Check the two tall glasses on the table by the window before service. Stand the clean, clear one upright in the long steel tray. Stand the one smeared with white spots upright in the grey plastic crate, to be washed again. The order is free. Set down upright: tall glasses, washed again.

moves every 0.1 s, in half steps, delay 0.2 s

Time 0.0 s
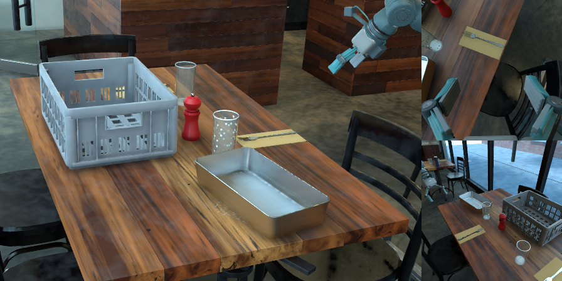C524 R595622655457581539570503572096e644584634

hold
B500497500
B500489500
B500478500
B500467500
B500457500
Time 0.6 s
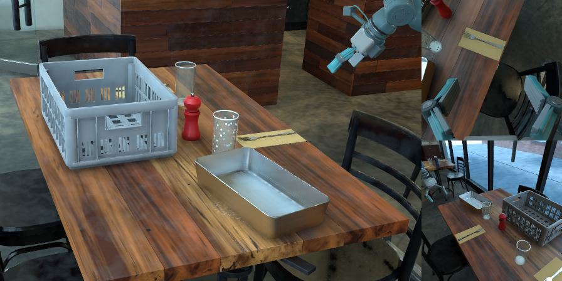C524 R594622657457581539570503572096e643584635

B500449500
B500442500
B500436500
B500433500
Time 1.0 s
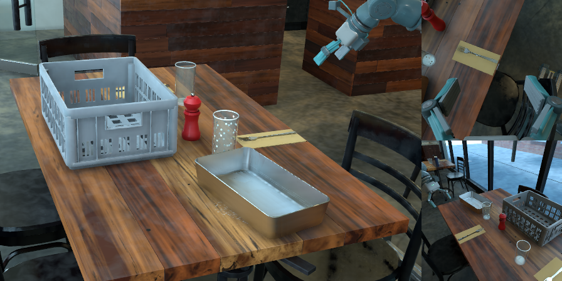C524 R587622675457581539570503572096e637584651

B500431500
B500432500
B500434500
B500438500
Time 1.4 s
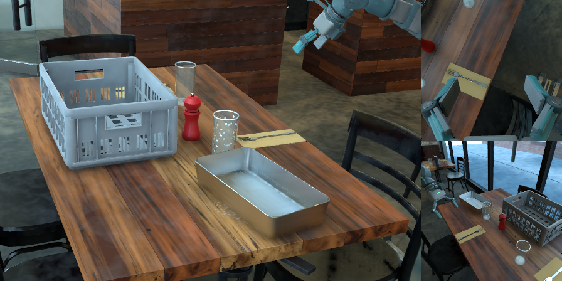C524 R577622701457581539570503572096e626584677

B500444500
B500452500
B500460500
B500470500
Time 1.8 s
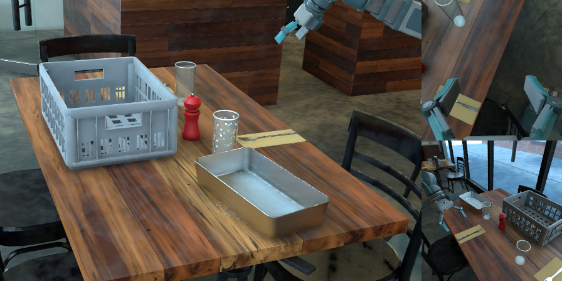C524 R567622725457582538570503572096e616584702

B500480500
hold
hold
hold
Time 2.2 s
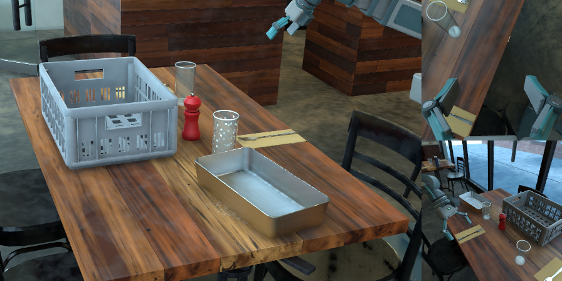C524 R563622736457582538570503572096e611584715

hold
hold
hold
hold
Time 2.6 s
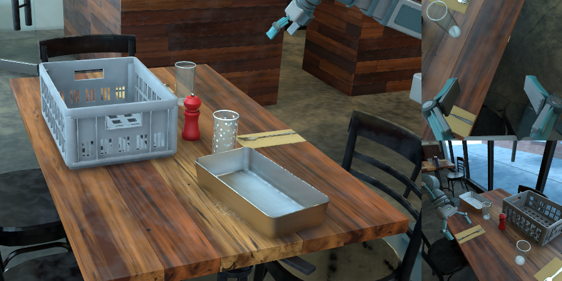C524 R563622736457581539570503572096e611584715

R476508503500498500500
R450518505500494498500
R416530508499490496500
R392540512497486495500
R378544515496482493500
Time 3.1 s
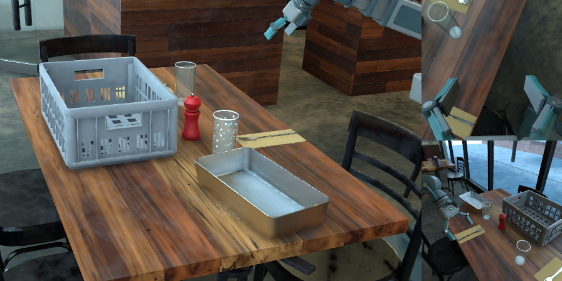C524 R560623736456582538569503572096e608585715

R372546516496478493500
R370546514496476493500
R372546514496474493500
R372546514496476493500
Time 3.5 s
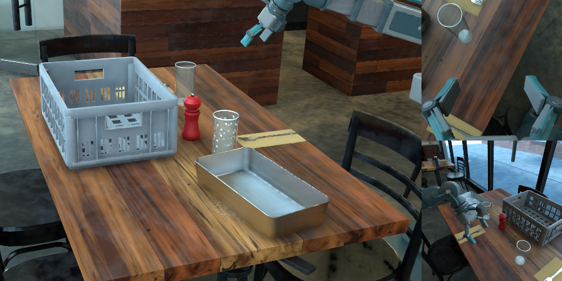C524 R540631738456584533562501579096e589589720

R372546514496476493500
R374544513499480494500
R380542514499484496500
R402536511500490498500
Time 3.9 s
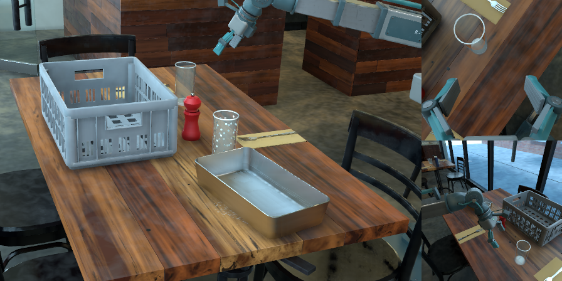C524 R518639741456587524549500587096e567593726

R426526508498494498500
R458516505
hold
hold
